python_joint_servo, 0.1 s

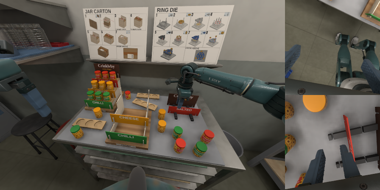R joints 89 42 -88 84 -90 91 -37, 529 -236 130, 0 0 -100, 98 -19 0, 28. L joints 3 125 26 123 -46 91 -139, 296 293 331, 0 0 -100, 0 -100 0, 110. Torso joints 408. Base. Head -2 36. Camera 117 -4 502, 81 -3 -59, -4 -100 0
right.servo_j([1.560, 0.734, -1.541, 1.466, -1.577, 1.594, -0.643])
right.gripper.move(0.028)
left.servo_j([0.049, 2.180, 0.446, 2.145, -0.801, 1.593, -2.430])
left.gripper.move(0.110)
torso.move(0.408)
base.move(0.000, 0.000, 0.000)
head.move(-0.042, 0.625)

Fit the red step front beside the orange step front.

right.servo_j([1.543, 0.756, -1.543, 1.345, -1.594, 1.576, -0.787])
